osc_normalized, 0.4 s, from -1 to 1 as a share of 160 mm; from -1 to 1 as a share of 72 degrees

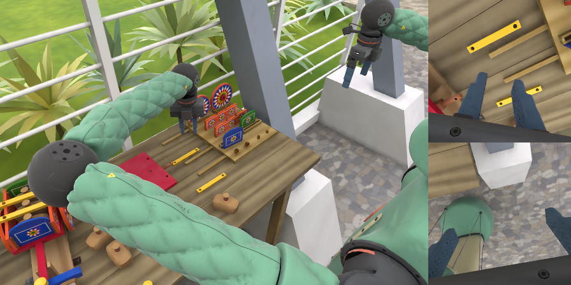R 450 -440 302, 0 0 -100, 0 -100 0, 110. L 770 31 144, 0 0 -100, -66 -75 0, 32. Base. Camera 103 526 833, 54 -50 -67, -68 -73 0

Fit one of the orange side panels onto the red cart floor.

[0.000, 0.000, 0.000, 0.000, 0.000, 0.000, -1.00, 0.059, -0.526, -0.047, 0.000, -0.002, -0.232, 0.42, 0.000, 0.000, 0.000]
